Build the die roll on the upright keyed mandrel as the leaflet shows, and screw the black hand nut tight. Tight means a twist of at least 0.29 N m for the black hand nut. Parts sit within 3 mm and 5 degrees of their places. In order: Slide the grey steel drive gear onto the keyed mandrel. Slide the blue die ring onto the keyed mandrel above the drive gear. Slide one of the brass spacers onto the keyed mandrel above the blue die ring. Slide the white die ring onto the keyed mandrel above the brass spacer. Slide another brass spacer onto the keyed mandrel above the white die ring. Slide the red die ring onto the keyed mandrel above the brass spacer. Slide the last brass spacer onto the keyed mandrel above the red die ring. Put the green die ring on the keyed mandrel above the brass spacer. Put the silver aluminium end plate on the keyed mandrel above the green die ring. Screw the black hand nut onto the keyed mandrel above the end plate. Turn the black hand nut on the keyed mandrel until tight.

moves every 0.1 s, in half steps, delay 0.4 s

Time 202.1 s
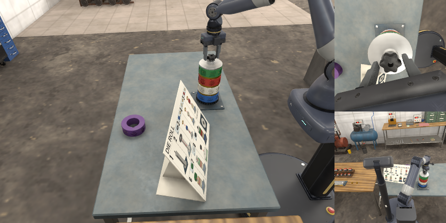C541 R548640507500600500591500540056e614544468

R500498500500402500500
R503498500500430500460
R503500500500466500460
R503498500502492501460
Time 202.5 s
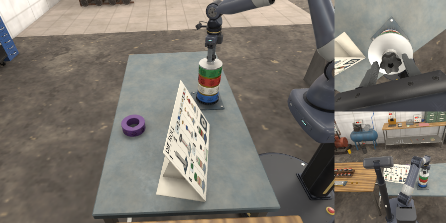C541 R548640507500600500519500598056e614544468

R501498498500500500460
R501498498500500500490
R501498498500500500490
R501498498500518500490
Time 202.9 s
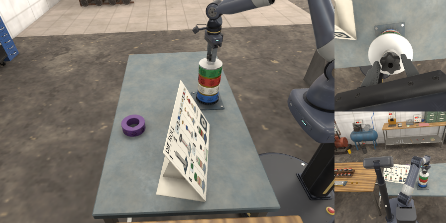C541 R548640507501600500478500597047e613544468

R501498498500552500500
R501498498500580500500
R501498498500596500500
R501498498500604500500
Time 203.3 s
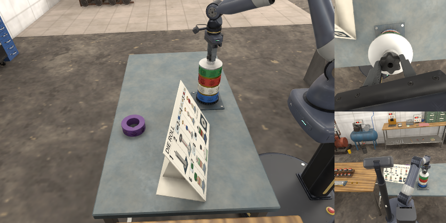C541 R548640508501600500477500597044e614544468

R501498498500608500500
R501498498501608498500
R501498498501608498500
R501498498501608498500
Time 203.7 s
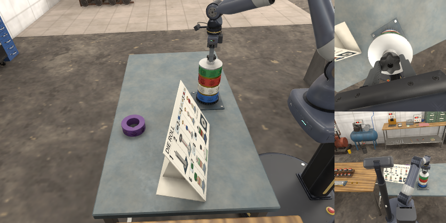C541 R548640508500600500538500592044e614544468

R500498497501608498500
R500498497501608498500
R500498497498608499500
R500498497498606499500
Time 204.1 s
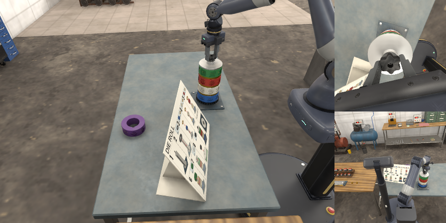C541 R548640508500600500593500536044e614544468

R500498497498608499500
R500498497498604499500
R500498497498594499500
R501498498501570498500
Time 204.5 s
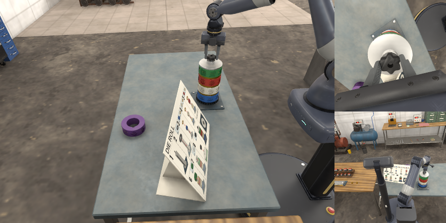C541 R548640508500600500594500467044e614544468

R503498500501536498490
R501500498498512499490
R501500498498502499490
hold
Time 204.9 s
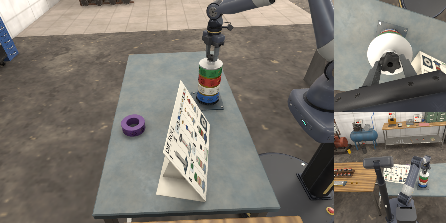C541 R548640507500600500543500410046e614544468

hold
hold
R503500500500520500500
R503500500500538500500
R503498500500546500500
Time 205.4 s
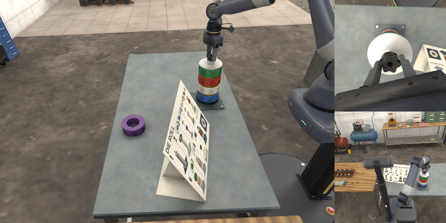C541 R548640507500600500535500406044e613544468

R501498498500544500500
R501498498500532500500
hold
hold
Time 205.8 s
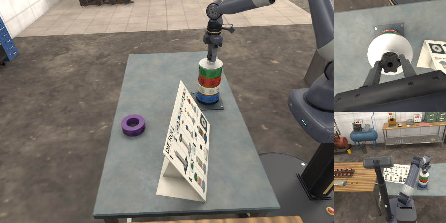C541 R548640508500600500515500401045e614544468

R501498498500504500513
hold
hold
R503500500
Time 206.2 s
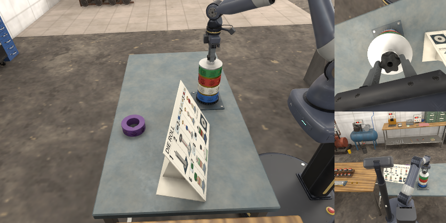C541 R548640508500600501502501400045e614544468

R503498500500500500540
R503488500500500500540
R503474500500500500540
R508450496500500500534
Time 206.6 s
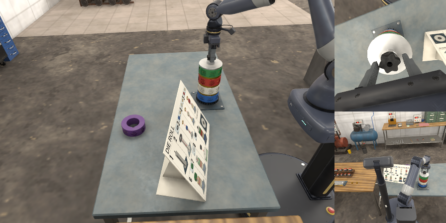C541 R548640507500600501501501400058e614544468

R516430490
R531418481
R544418474
R553428468
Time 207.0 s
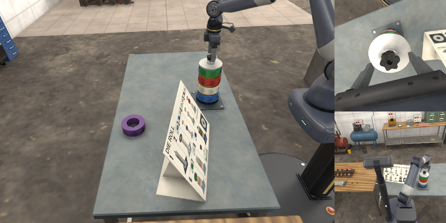C541 R548635507500600501501501400094e616542467

R553446468
R542466477
R527480486
R513492493
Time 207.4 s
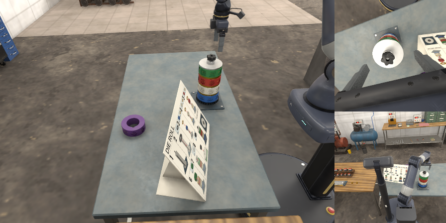C541 R557618502500600501501501400110e627534460

hold
hold
hold
hold
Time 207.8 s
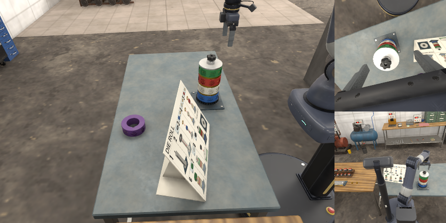C541 R563613498500600501501501400110e633530456

hold
hold
hold
hold
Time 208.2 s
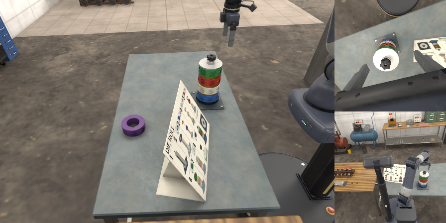C541 R563613498500600501501501400110e633530456

hold
hold
hold
hold
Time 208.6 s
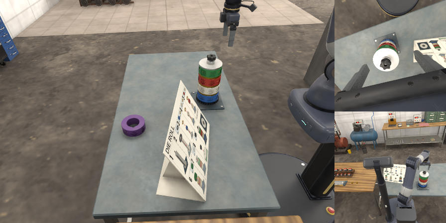C541 R563613498500600501501501400110e633530456

done
